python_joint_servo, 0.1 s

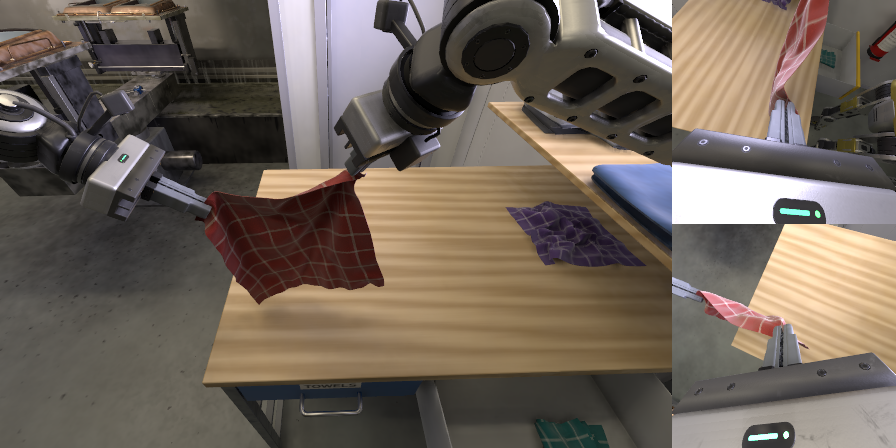R joints 88 33 -67 119 71 -86 48, 443 -29 1171, 49 34 -80, 58 -81 1, 2. L joints 115 67 -124 102 -33 53 -75, 446 198 1096, 9 -77 -63, -99 -11 -1, 2. Torso joints 484. Base. Head 0 43. Camera 123 0 1363, 73 0 -68, 0 -100 0
right.servo_j([1.541, 0.575, -1.174, 2.081, 1.238, -1.499, 0.832])
right.gripper.move(0.002)
left.servo_j([2.014, 1.162, -2.162, 1.775, -0.570, 0.925, -1.300])
left.gripper.move(0.002)
torso.move(0.484)
base.move(0.000, 0.000, 0.000)
head.move(-0.002, 0.750)

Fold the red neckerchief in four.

right.servo_j([1.534, 0.573, -1.166, 2.089, 1.322, -1.508, 0.759])
right.gripper.move(0.000)
left.servo_j([2.111, 1.172, -2.172, 1.821, -0.718, 1.037, -1.167])
left.gripper.move(0.000)
torso.move(0.482)
